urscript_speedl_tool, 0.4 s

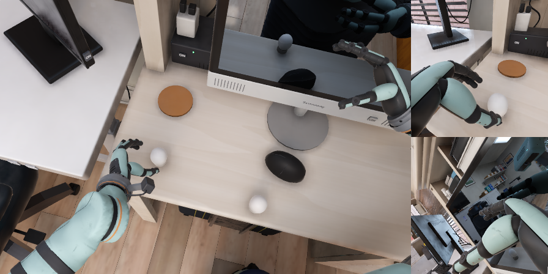R 245 399 285, -100 -5 2, 3 -24 97, 81, tips 13 -10 103, 18 89 104, 3 90 105. L -94 657 228, 54 75 37, 58 -1 -82, 61, tips 13 -2 105, 18 -76 105, 3 -76 105. Camera 743, 5 92 39, 100 -6 0

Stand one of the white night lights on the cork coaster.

speedl(in_tool([0.000, 0.000, 0.000, 0.00, 0.00, 0.00]), a=5) # right
rq_move(0) # right
set_thumb([0.000, 0.000, 0.000]) # right
set_index([0.000, 0.000, 0.000]) # right
set_middle([0.000, 0.000, 0.000]) # right
speedl(in_tool([-0.021, -0.008, 0.105, 0.00, 0.00, 0.00]), a=5) # left
rq_move(97) # left
set_thumb([0.000, -0.009, 0.000]) # left
set_index([0.000, 0.008, 0.000]) # left
set_middle([0.000, 0.003, 0.000]) # left
